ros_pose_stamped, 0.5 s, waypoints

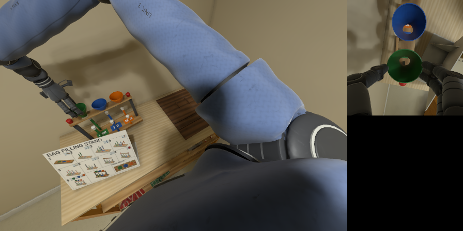R 794 220 351, 0 -5 -100, -99 -15 1, 81, tips 0 -54 176, 15 51 178, -15 48 178. Base. Head -31 53. Camera 122 -39 867, 51 -31 -80, -52 -85 0
pose: {position: {x: 0.7936, y: 0.2205, z: 0.3507}, orientation: {x: 0.759, y: -0.651, z: 0.016, w: 0.019}}
gripper: {position: 0.0807}
thumb: {thumb_x: 0.0000, thumb_y: -0.0540, thumb_z: 0.1762}
index: {index_x: 0.0152, index_y: 0.0509, index_z: 0.1779}
middle: {middle_x: -0.0152, middle_y: 0.0477, middle_z: 0.1782}
base: {forward: 0.0000, left: 0.0000, turn_left: 0.000}
head: {pan: -0.548, tilt: 0.923}

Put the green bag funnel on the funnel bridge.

pose: {position: {x: 0.7926, y: 0.2221, z: 0.3404}, orientation: {x: 0.759, y: -0.650, z: 0.018, w: 0.026}}
gripper: {position: 0.0658}
thumb: {thumb_x: 0.0000, thumb_y: -0.0471, thumb_z: 0.1763}
index: {index_x: 0.0152, index_y: 0.0450, index_z: 0.1782}
middle: {middle_x: -0.0152, middle_y: 0.0443, middle_z: 0.1779}
